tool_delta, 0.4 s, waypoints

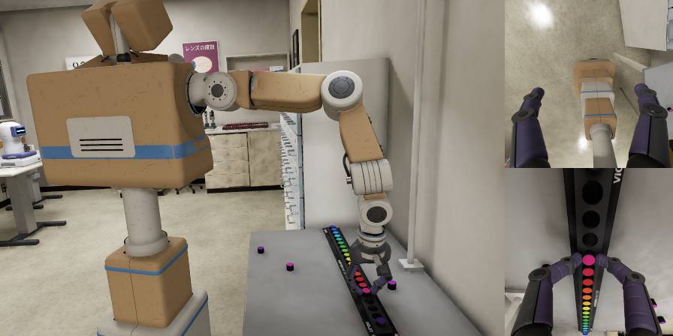R 248 492 746, 1 98 20, -100 0 3, 16, tips 0 -17 146, 0 16 146. L -279 193 1359, 0 100 0, 96 0 -29, 126, tips 0 75 146, 0 -74 147. Base. Camera 523, -1 22 97, 100 6 0

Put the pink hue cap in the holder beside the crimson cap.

R500500501500500500514t500492499i500509500 L500500500500500500500 B500500500
